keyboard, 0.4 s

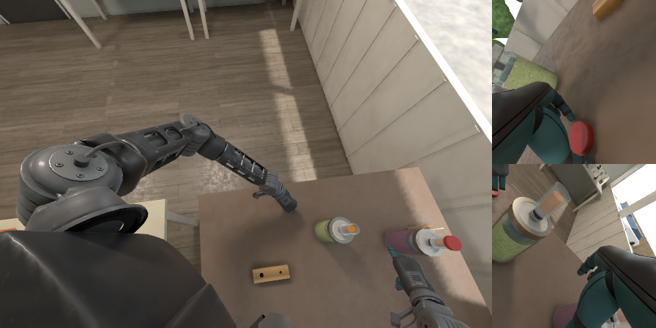R 489 702 -93, 34 94 1, 2 -1 100, 72, tips 15 -12 123, 15 106 123, 7 43 74, -10 41 66. L 196 903 148, 27 94 21, -61 1 79, 40, tips 15 -9 124, 15 -84 126, 7 -44 74, -10 -40 66. Base. Head 52 69. Camera 921, 0 93 36, 100 0 0

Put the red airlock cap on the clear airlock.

L> f3 x6 thumb 0 -6 0 index 0 6 0
